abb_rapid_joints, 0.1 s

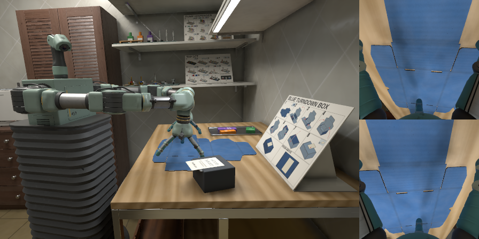R joints 88 -1 -95 34 -117 109 22, 625 -30 879, -12 4 -99, -92 36 12, 142, tips 0 -109 127, 96 55 129, -96 55 129. L joints 87 36 -91 71 -119 107 39, 582 252 881, -9 -8 -99, 78 62 -12, 142, tips 0 109 127, 95 -55 129, -95 -55 129. Torso joints 327. Base. Camera 827 -903 1218, -22 96 -20, 98 22 -4
T_ROB_R: MoveAbsJ [88.1,-1.4,-94.7,34.2,-116.6,109.0,21.7], vmax, fine, tool0;
T_ROB_R: g_MoveTo 142.1;
T_ROB_R: Set_thumb [0.0,-109.2,127.1];
T_ROB_R: Set_index [95.5,54.9,128.9];
T_ROB_R: Set_middle [-95.5,55.0,128.9];
T_ROB_L: MoveAbsJ [87.2,35.5,-91.1,70.7,-119.0,107.2,39.3], vmax, fine, tool0;
T_ROB_L: g_MoveTo 142.1;
T_ROB_L: Set_thumb [0.0,109.1,127.4];
T_ROB_L: Set_index [95.4,-55.1,128.9];
T_ROB_L: Set_middle [-95.4,-55.1,128.9];
Set_torso [327.3];
Set_base [0.0,0.0,0.0];

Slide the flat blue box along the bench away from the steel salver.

T_ROB_R: MoveAbsJ [88.1,-0.7,-94.5,35.7,-116.6,108.9,22.6], vmax, fine, tool0;
T_ROB_R: Set_thumb [0.0,-108.7,127.1];
T_ROB_R: Set_index [95.8,55.0,128.7];
T_ROB_R: Set_middle [-95.8,55.0,128.6];
T_ROB_L: Set_thumb [0.0,109.6,127.5];
T_ROB_L: Set_index [95.5,-55.1,128.9];
T_ROB_L: Set_middle [-95.5,-55.1,128.9];
Set_base [-0.1,0.1,0.0];
